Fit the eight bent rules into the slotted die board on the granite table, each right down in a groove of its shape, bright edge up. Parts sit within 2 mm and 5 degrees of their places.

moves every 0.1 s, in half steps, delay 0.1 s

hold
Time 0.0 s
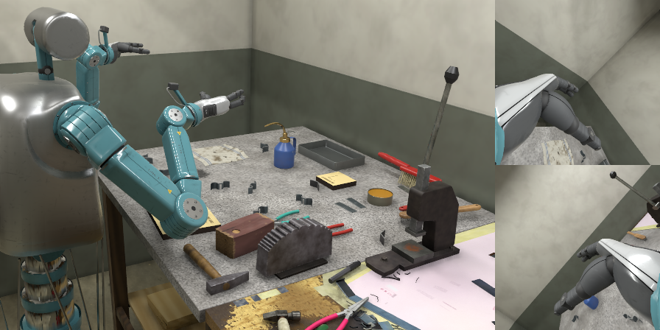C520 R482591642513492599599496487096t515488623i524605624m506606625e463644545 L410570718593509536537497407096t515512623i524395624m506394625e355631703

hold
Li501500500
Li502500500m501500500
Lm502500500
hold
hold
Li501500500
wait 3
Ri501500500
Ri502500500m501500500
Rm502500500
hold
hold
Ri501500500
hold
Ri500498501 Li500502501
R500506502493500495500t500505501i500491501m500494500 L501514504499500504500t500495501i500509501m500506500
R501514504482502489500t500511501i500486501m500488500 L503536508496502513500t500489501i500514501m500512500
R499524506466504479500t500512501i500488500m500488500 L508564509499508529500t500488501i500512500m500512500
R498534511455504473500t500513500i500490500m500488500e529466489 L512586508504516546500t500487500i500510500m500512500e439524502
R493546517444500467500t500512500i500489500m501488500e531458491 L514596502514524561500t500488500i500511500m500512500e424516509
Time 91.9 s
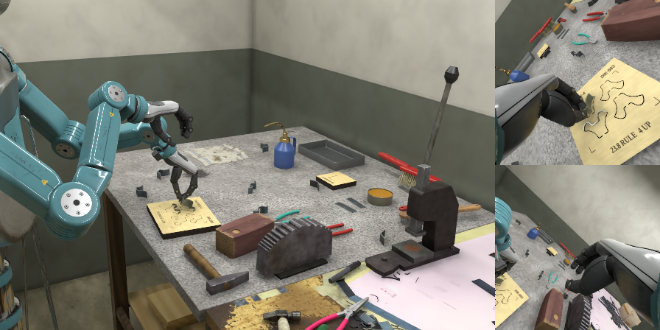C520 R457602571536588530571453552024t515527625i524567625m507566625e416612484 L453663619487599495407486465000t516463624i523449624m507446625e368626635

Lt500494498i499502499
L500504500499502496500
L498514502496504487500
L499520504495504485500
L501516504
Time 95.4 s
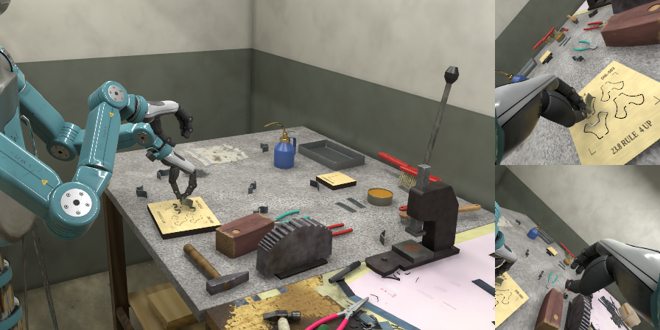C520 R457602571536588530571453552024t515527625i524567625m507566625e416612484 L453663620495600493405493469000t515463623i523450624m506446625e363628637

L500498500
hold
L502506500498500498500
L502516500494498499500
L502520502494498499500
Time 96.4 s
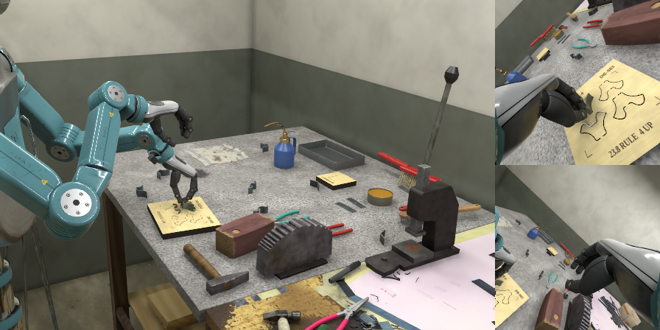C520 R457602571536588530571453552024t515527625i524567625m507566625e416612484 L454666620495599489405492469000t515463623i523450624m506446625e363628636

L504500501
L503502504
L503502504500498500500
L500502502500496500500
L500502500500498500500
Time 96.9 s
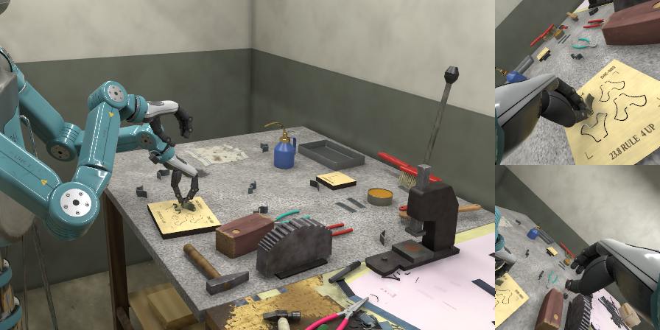C520 R457602571536588530571453552024t515527625i524567625m507566625e416612484 L454666620495599489406492468000t515463624i523450623m506446625e363628636

L497502496500506500500
L497502494500506498500
L499504496501500496500
L500502498501496496500
L500502500503494493500t500496499
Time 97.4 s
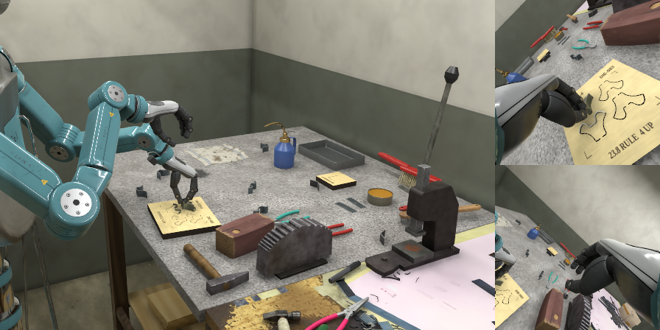C520 R457602571536588530571453552024t515527625i524567625m507566625e416612484 L454667620497599490405494468000t515463623i523450624m506446625e362629636

L498504502505498491500m500503499
L494504501504506489500
L494504499504506489500
L497504496504500489500
L497506496504496489500
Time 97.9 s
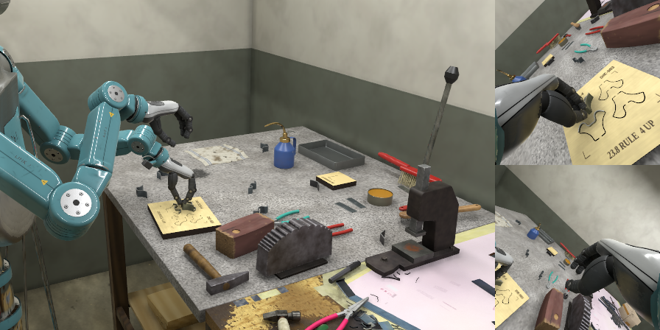C520 R457602571536588530571453552024t515527625i524567625m507566625e416612484 L453668620507600494405504469000t515463624i523450624m507446625e357631637

L497504496505498491500
L498502498503500493500t500495499
hold
hold
L500500500
hold
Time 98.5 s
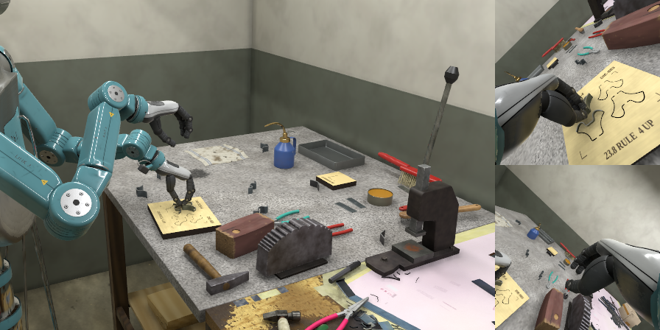C520 R457602571536588530571453552024t515527625i524567625m507566625e416612484 L453668619511599496405509469000t515463624i523450624m507446625e355632636

hold
L500504500
L500508500e499498506
L500510500
L500506500t500496499i500501500
L500504500t500499500m500501500
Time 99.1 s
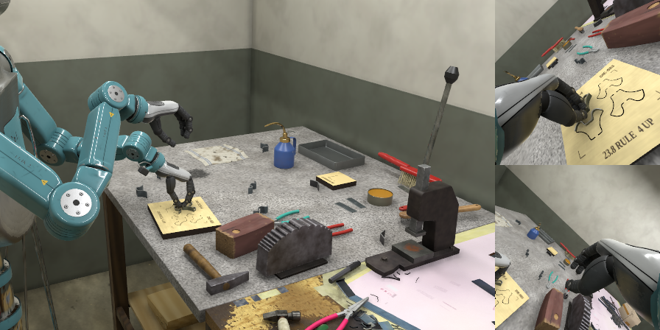C520 R457602571536588530571453552024t515527625i524567625m507566625e416612484 L453670619511599496405509469000t515463624i523450624m507446625e355632637

Lt500501500i500499500m500499500
Lt500501500i500498500
Lt500502500i500497500m500498500
Lt500503500i500497500m500497500
Li501497500
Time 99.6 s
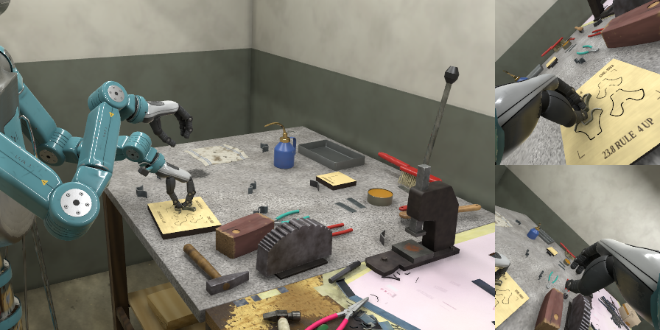C520 R457602571536588530571453552024t515527625i524567625m507566625e416612484 L453670619511599496405509469004t515465624i523448623m507443625e355632637

Lt500503500i501497501
L500496500502500500500t500504500i501496501m500498500
L497476505501502496500t500510500i501487501m499490499
L493456517502504489500t500507500i501484501m499489499
L480452548508510476500t500503500i500491501m500494500
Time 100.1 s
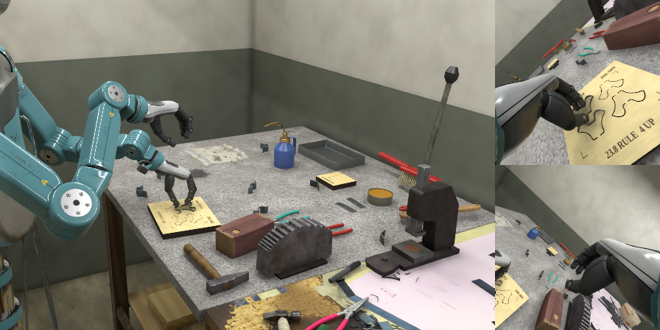C520 R457602571536588530571453552024t515527625i524567625m507566625e416612484 L452665621515599497405513470023t515473624i524436625m506434625e353632639

L466458579514518463500i500498501m500499501
L456468603522524462500
L454476613527526467500m500501500
L455486619529526479500
L455490621529526493500e443412597
